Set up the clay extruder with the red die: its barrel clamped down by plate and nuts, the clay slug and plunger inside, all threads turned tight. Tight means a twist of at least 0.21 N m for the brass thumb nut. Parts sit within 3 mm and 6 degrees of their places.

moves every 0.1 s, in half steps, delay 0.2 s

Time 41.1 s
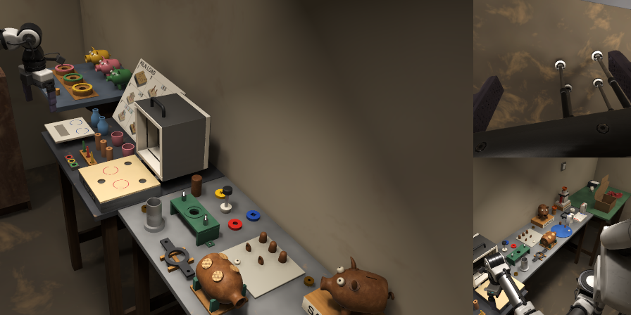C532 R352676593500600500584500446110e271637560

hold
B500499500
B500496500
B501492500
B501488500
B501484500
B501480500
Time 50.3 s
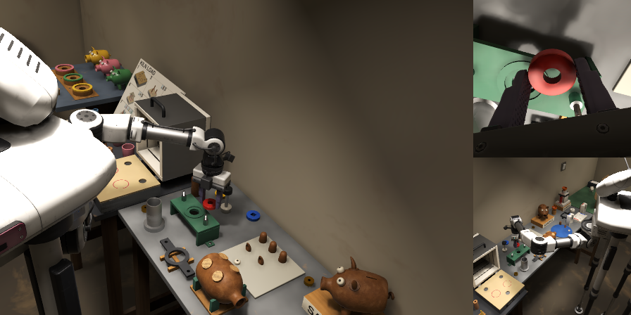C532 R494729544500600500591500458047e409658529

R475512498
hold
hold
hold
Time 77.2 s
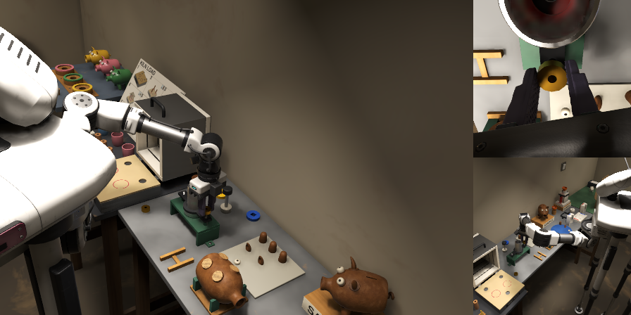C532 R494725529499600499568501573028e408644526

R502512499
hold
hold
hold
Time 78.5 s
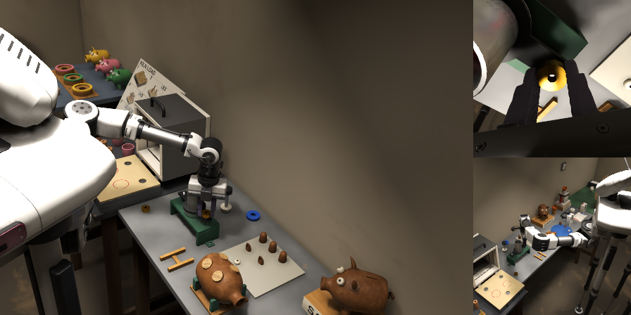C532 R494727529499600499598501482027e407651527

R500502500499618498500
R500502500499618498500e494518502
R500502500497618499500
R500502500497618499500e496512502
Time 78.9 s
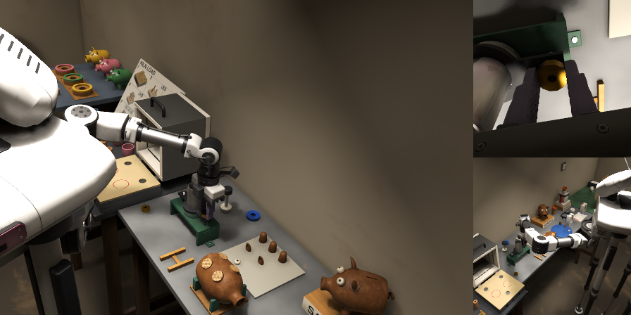C532 R494727529499600500553500415027e406654528

R500502500497616499500
R498502501497616499500e496514502
R498502501497618499500
R500502500498618501500e496512502
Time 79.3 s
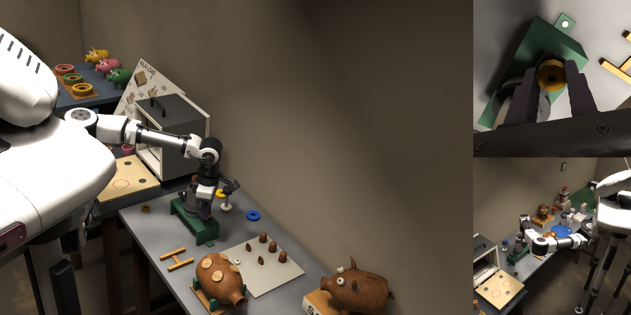C532 R494727529499600500475500403027e406657528

R500502500498618501500
R500502500498616501500e496512502
R498502501498616501500e498508501
R498502501498618501500
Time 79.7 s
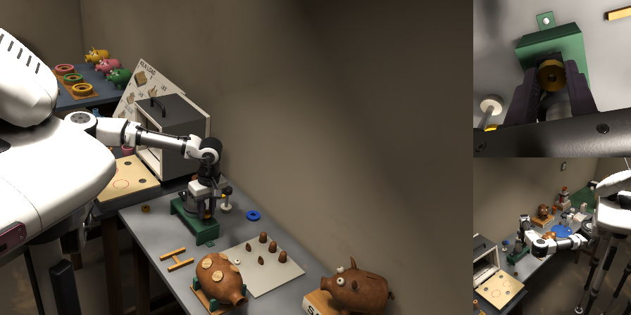C532 R494728529499600500412499453027e406660529

R498502501498618501500e498510501
R498502501498618501500
R498502501498616501500e498508501
R498502501498616501500
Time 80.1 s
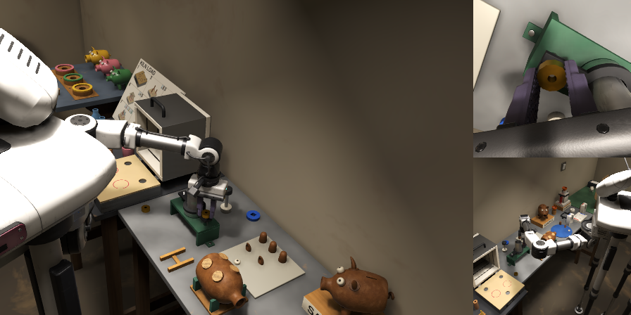C532 R494728529499600500405499532027e405662529

R498502501498618501500e498508501
R498502501498610501500
R498502501498572501500e500500500
R498502501498530501500
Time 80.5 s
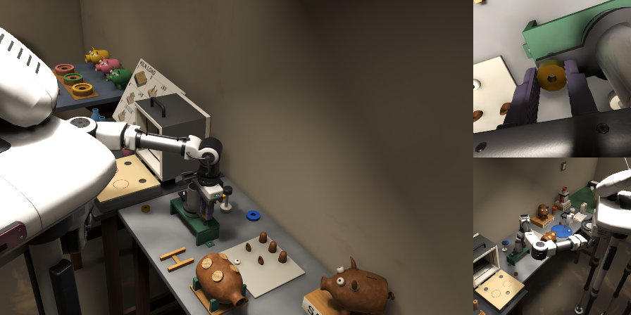C532 R495728529499600500459500591027e405664529

hold
hold
R498504501498500501511
hold
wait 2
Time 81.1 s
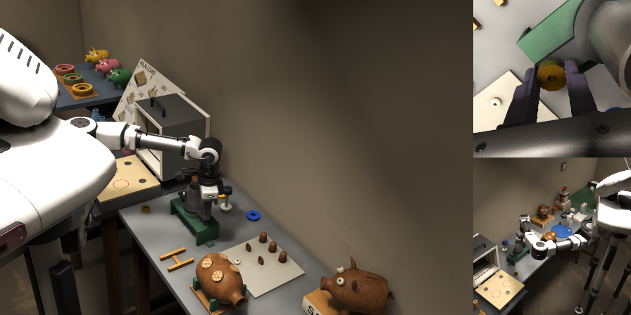C532 R495728529499600500481500598027e405664529

hold
R500500500500498500500
R502498499500492500500
R502498499500456500500
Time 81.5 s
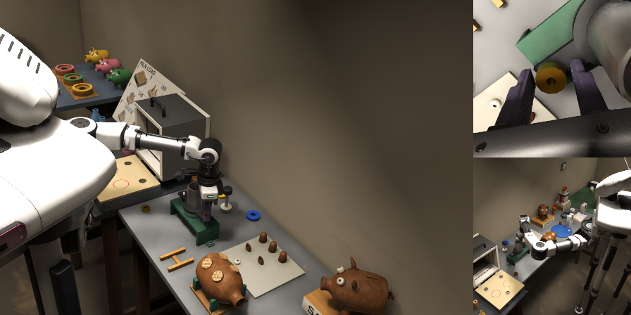C532 R494728529499600499480501598038e405664529

R500500500500416500500e502492499
R500500500500392500500
R500500500501388502500
R499500498501388502500e500494500
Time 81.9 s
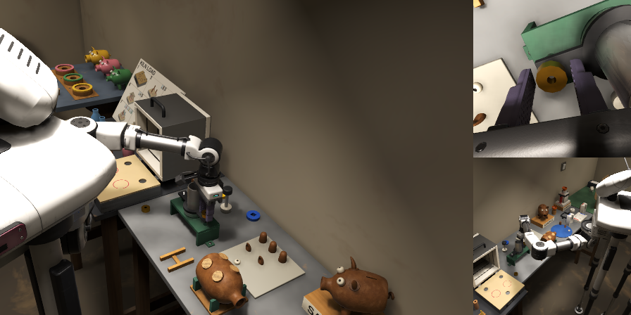C532 R494728529499600499445500583038e405664529

R500500500501388502500
R500498500500388500500e497488499
R500500500500388500500
R500500500500388500500e499486498
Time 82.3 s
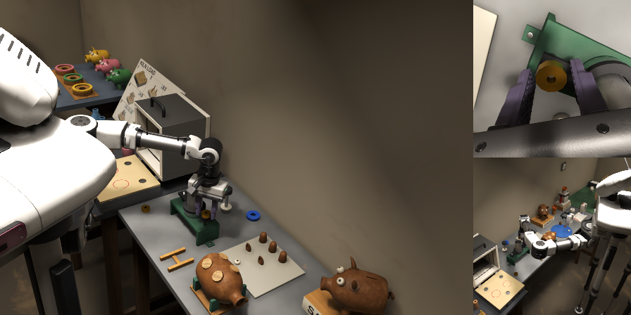C532 R494728529499600499402499520038e405663529

R500500500501388502500
R500498500501388502500e504482498
R500500500501388502500
R500500500500388500500
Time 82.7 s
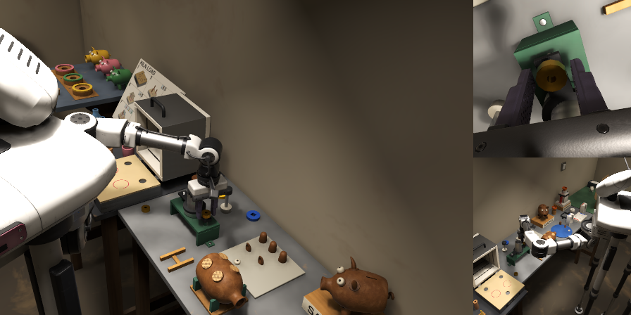C532 R494728529499600499417499445038e405660529

R500500500500388500500e499488498
R500500500500388500500
R500500500501388502500e506480498
R500500500501388502500
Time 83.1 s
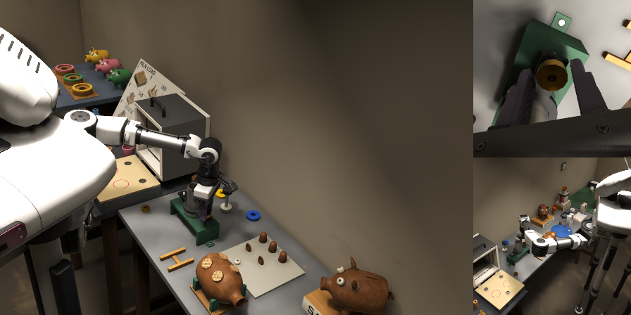C532 R494728529499600499480499402038e406658529

R500498500501388502500
R500500500500388500500e501486497
R500500500500388500500
R500500500500388500500e503480497
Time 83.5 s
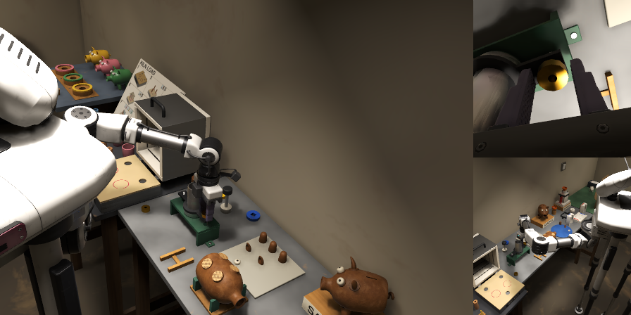C532 R494728529499600499555500417038e406656528

R502498499500390500500
R500498500501390502500e505478496
R499500498501388502500
R500500500500388500500e505480496
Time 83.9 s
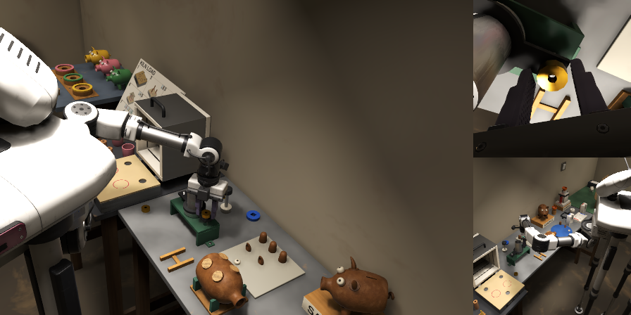C532 R494728529499600499598500479038e407652528

R502500499500388500500
R500500500500388500500e507476495
R500500500500394500500
R500498500500432500500
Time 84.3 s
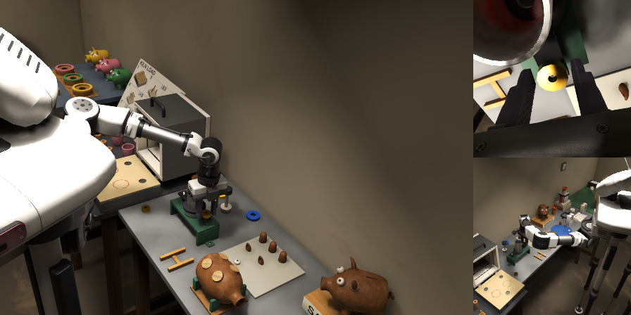C532 R494728529499600499584501555038e408648527

R500500500500472500500
hold
R500500500500500500462
hold
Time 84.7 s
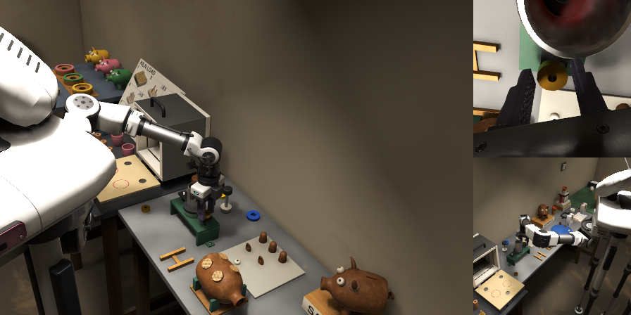C532 R494728529499600499555501583038e408645526

hold
hold
hold
hold
R500500500500508500500
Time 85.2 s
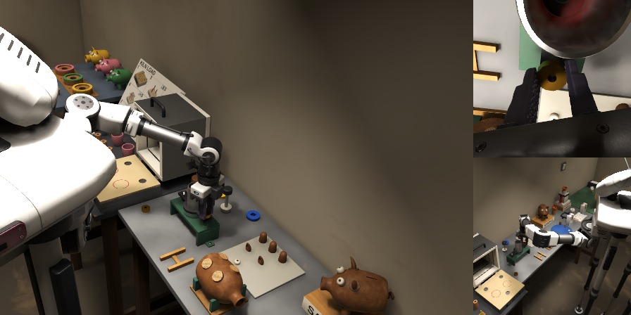C532 R494728529499600499555501583027e408645526

R500500500500544500500e498506501
R500500500500584500500
R500502500500608500500e495518504
R500502500500612500500
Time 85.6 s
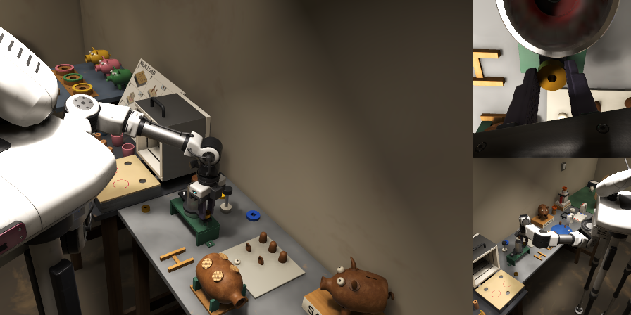C532 R494728529499600499571501571027e408646526

R500502500499612498500e495518504
R500502500499612498500
R500502500499612498500e497518503
R500502500499614498500
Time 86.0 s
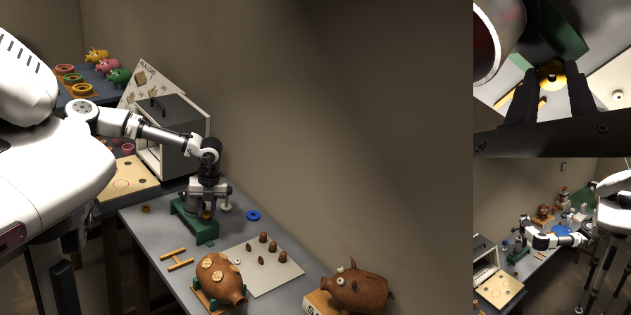C532 R494728529499600499600501501027e407650527

R499502498499614498500e494518502
R499502498499612498500
R499502498499612498500e494518502
R500502500497612499500
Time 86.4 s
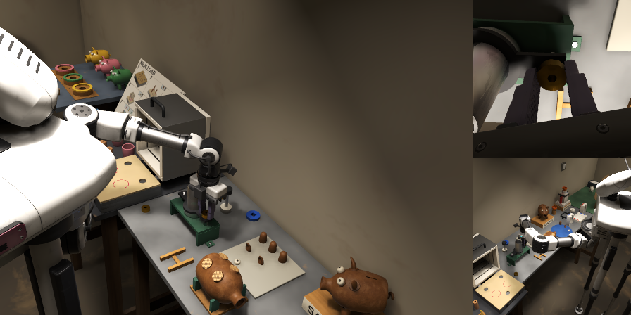C532 R494728529499600500571501429027e407653528

R499502498497614499500e496512502
R499502498497614499500
R499502498497612499500
R499502498497612499500e496516502
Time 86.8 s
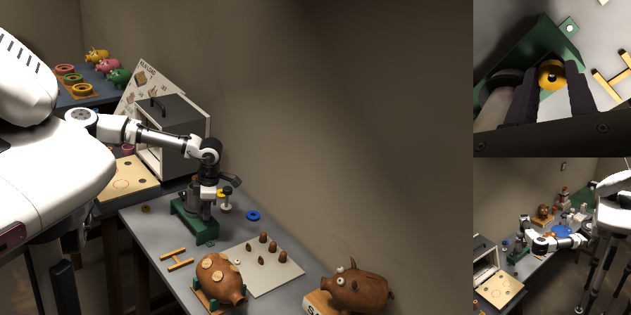C532 R494728529499600500500500400027e406657528

R499502498497612499500
R499502498498614501500e496512502
R499502498498614501500e496512502
R499502498498614501500
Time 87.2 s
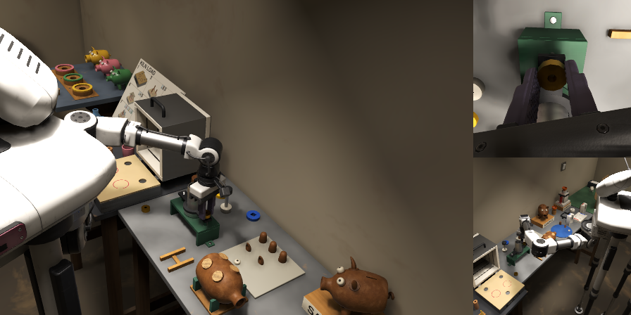C532 R494728529499600500429500429027e406659529

R499502498498612501500e503510501
R499502498498612501500
R499502498498612501500e498508501
R499502498498614501500
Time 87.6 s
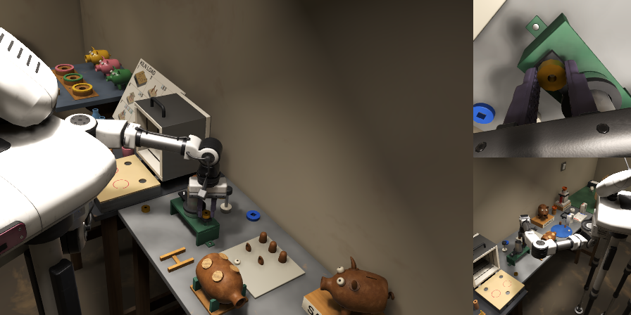C532 R494728529500600500400500501027e405662529

R499502498498614501500e498508501
R499502498498612501500
R499502498498612501500e500502500
R499502498498606501500
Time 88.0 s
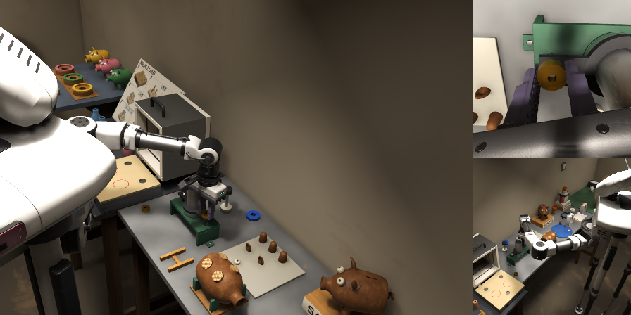C532 R495728529500600500430500572027e405664529

R499502498498570501500
hold
hold
hold
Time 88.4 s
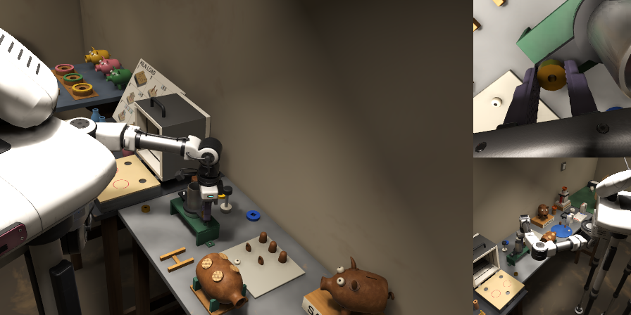C532 R495728529500600500483500599027e405665529

R499502498499500503511
hold
hold
R500500500
R501498502500476500500
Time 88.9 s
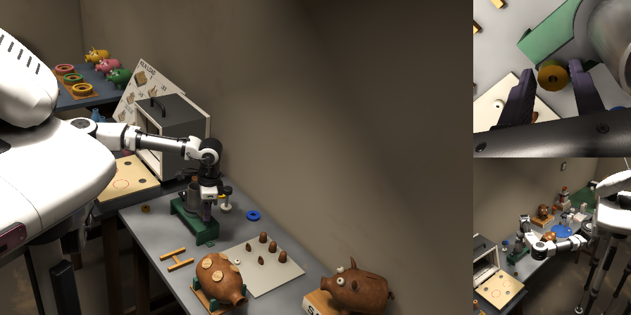C532 R494728529499600499484500599038e405665529

R501498502500434500500e496494500
R498500501500402500500
R498500501500390500500e497490499
R500502500501388502500
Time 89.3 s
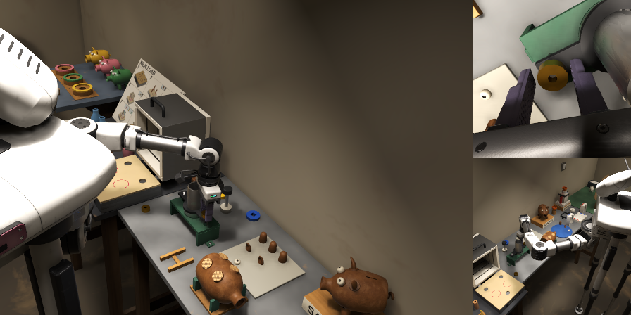C532 R494728529499600499456500590038e405665529

R502500499501388502500e502486499
R502500499501388502500
R500498500500388500500e497490499
R500500500500388500500
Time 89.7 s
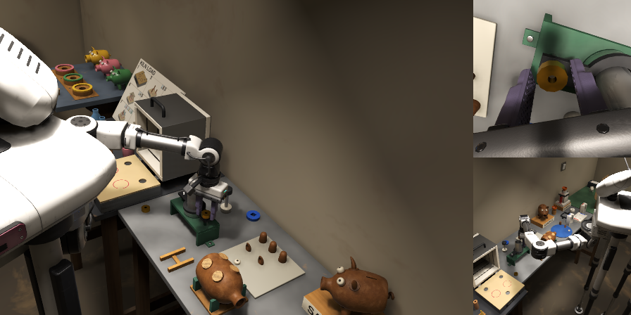C532 R494728529499600499406499533038e406663529

R498500501501388502500e497488499
R500500500501388502500
R500498500503388501500e504484498
R500500500502388499500
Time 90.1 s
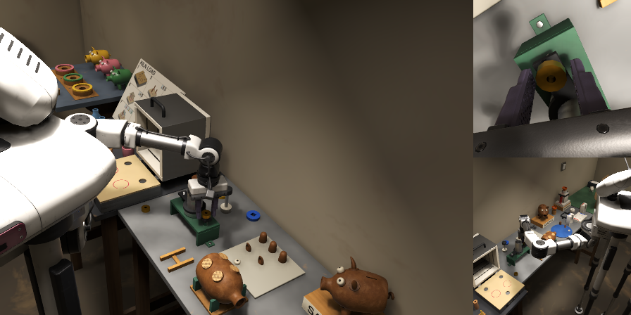C532 R494728529499600499410498457038e405661529

R500500500500388500500e499486498
R500502500500388500500
R500500500500388500500e506482498
R500500500500388500500
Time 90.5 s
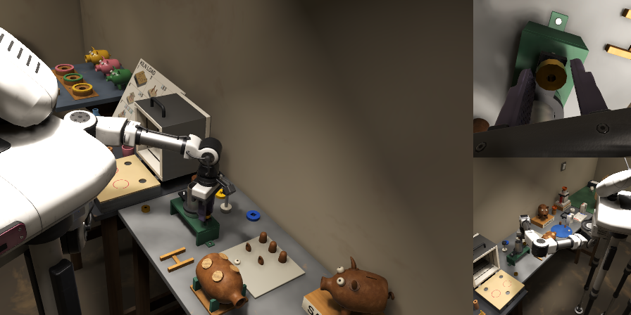C532 R494728529499600499467499406038e405659529

R500498500500388500500e506484498
R500500500500388500500
R500500500500388500500e506484498
R500500500498388501500
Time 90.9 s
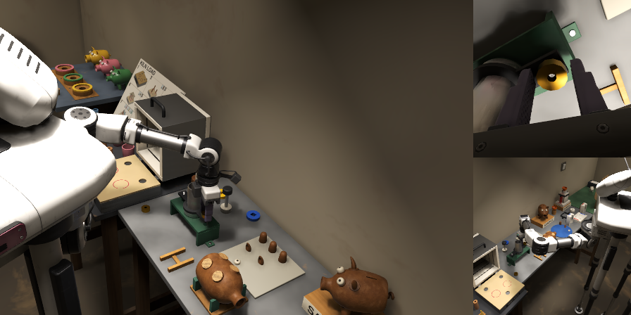C532 R494728529500600500543500410038e406656528

R500500500500388500500e507482497
R500500500500388500500
R500500500501388502500e503480497
R500500500500388500500
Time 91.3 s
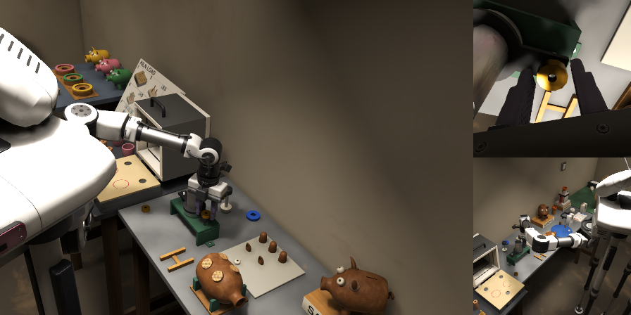C532 R494728529500600500594500467038e406653528

R500500500500388500500e507476495
R500500500500388500500
R500500500500388500500
R502500499500410500500e505482496
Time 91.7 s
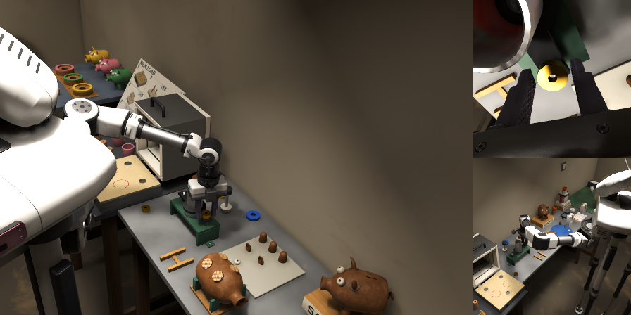C532 R494728529499600500590501543038e407649527

R500500500500452500500
hold
R500500500
R500500500500502500462
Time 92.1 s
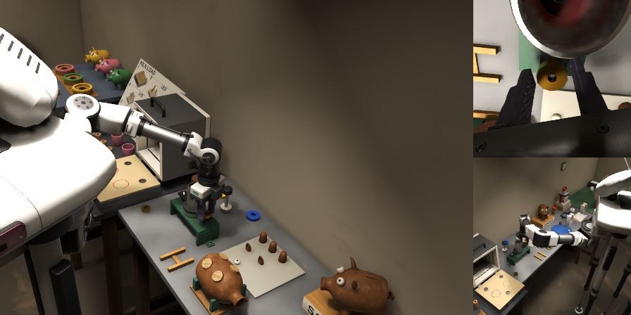C532 R494728529499600500558501582038e408646526

hold
hold
hold
hold
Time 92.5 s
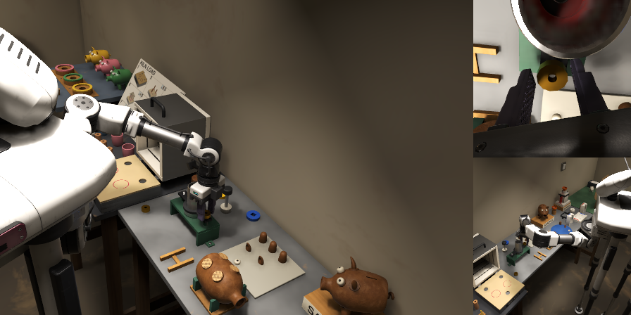C532 R494728529499600500558501581031e408646526

hold
R500500500500522500500
R500500500500564500500
R500500500500598500500e493520505
R500500500500610500500
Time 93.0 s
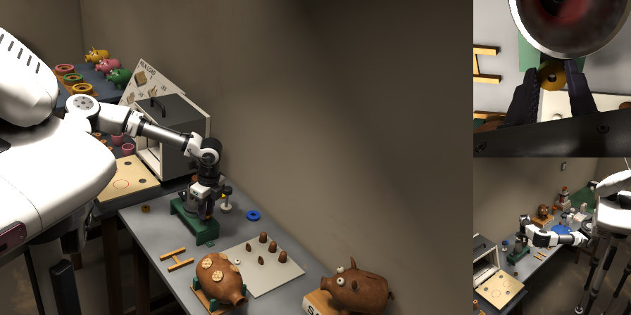C532 R494728529499600500562501578027e408646526

R500500500500612500500e497516503
R500500500500612500500
R500500500498612501500e497516503
R500500500498612501500
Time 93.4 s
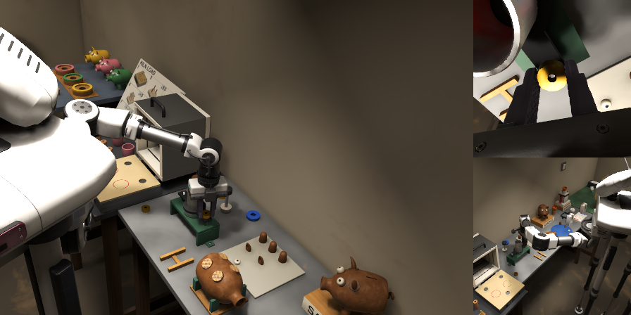C532 R494728529499600500598501518027e407650527

R499500498499614498500e494516502
R499500498499614498500
R499500498498612501500e499514503
R499500498498612501500
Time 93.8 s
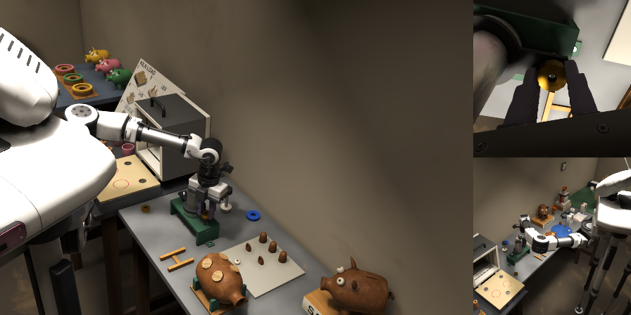C532 R494728529499600500582500443027e406654528

R499500498497612499500e496514502
R500500500497612499500
R499500498498612501500e496512502
R499500498498612501500e496512502
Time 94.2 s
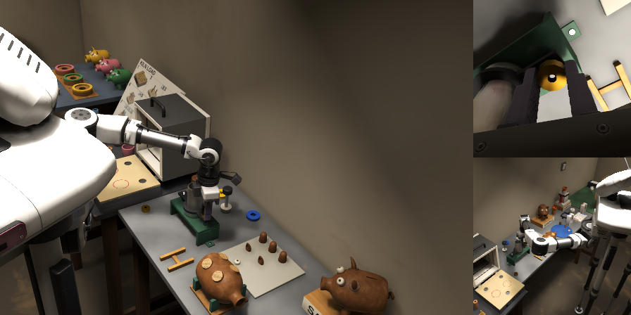C532 R494728529499600500518500402027e406657528

R499500498498612501500e498506501
R499500498498612501500
R499500498498612501500e496512502
R499500498498614501500
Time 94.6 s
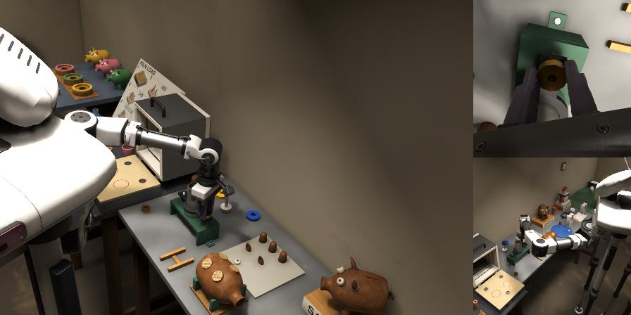C532 R494728529499600500443500418027e406659529

R499500498498614501500e498508501
R499500498498612501500
R499500498498612501500e498508501
R499500498498612501500
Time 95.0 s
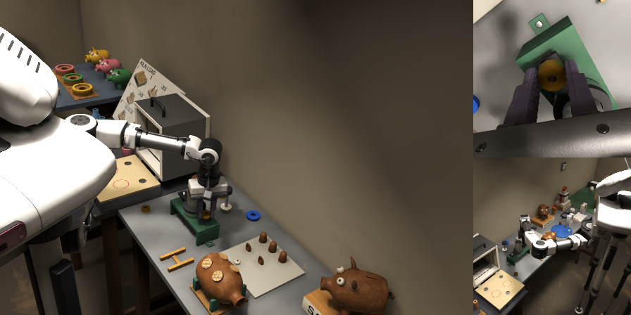C532 R494728529499600500402500483027e405662529

R499500498498612501500e504502500
R500500500498612501500
R499500498498612501500e504502500
R499500498498612501500
